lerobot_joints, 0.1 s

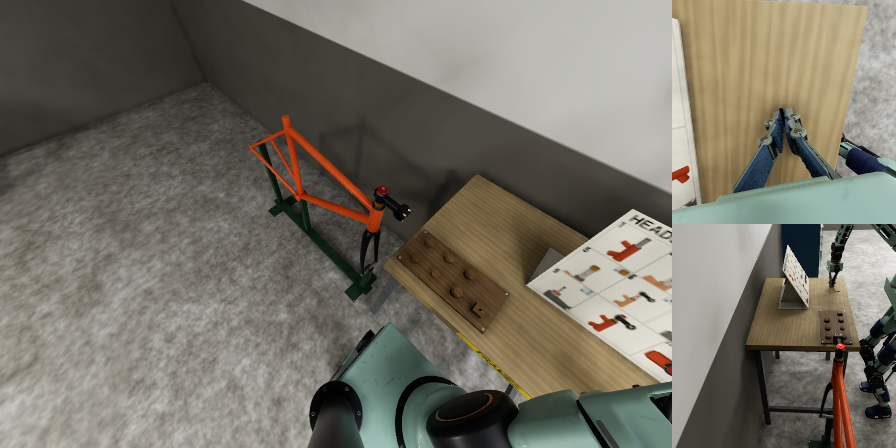R joints 22 45 -26 111 36 24 -1, 375 -352 13, 5 -13 -99, -95 -32 0, 5. Torso joints 392. Base. Camera -33 185 683, 36 39 -85, 73 -68 0
{"j1.pos": 22.5, "j2.pos": 44.8, "j3.pos": -26.0, "j4.pos": 110.8, "j5.pos": 35.5, "j6.pos": 24.3, "j7.pos": -1.1, "grip.pos": 4, "t1.pos": 391.6, "forward.pos": 0.0, "left.pos": 0.0, "turn_left.pos": 0.0}

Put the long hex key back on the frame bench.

{"j1.pos": 22.5, "j2.pos": 44.8, "j3.pos": -26.0, "j4.pos": 110.8, "j5.pos": 35.5, "j6.pos": 24.3, "j7.pos": -1.1, "grip.pos": 15, "t1.pos": 391.6, "forward.pos": 0.0, "left.pos": 0.1, "turn_left.pos": 0.0}
